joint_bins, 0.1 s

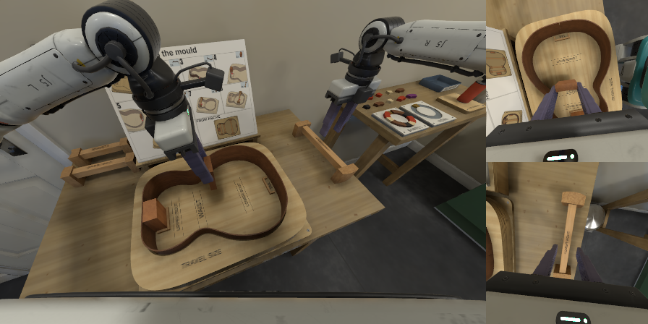R joints 108 35 -117 64 -69 83 4, 584 -298 124, 0 0 -100, 35 -94 0, 48. L joints 87 37 -70 118 -84 98 8, 381 92 172, 4 -16 -99, -96 -29 1, 49. Torso joints 395. Base. Head 0 50. Camera 147 0 479, 64 0 -77, 0 -100 0

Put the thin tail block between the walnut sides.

128 128 128 128 128 128 128 96 129 111 124 116 122 126 134 78 128 128 128 128 128 128
